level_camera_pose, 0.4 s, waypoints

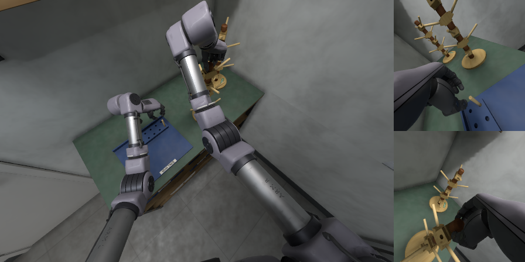R 54 378 501, 0 100 1, 55 -1 83, 24, tips 14 27 123, 22 67 125, 5 65 124, -12 43 56, -28 40 51. L -210 613 396, 5 100 5, -73 7 -68, 22, tips 15 -29 124, 22 -66 125, 5 -66 125, -11 -40 66, -27 -38 59. Base. Camera 753, 0 90 44, 100 0 0
R514594375500600501555499583024t500500500i500500500m500500500r500500500l500500500 L448653349505600505427507432022t500500500i500500500m500500500r500500500l500500500 B500500500

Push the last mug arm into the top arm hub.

R513597375500600500555500584009t504527491i499485495m500489496 L449666347504600506427507432016t500496500i500505500m500504500
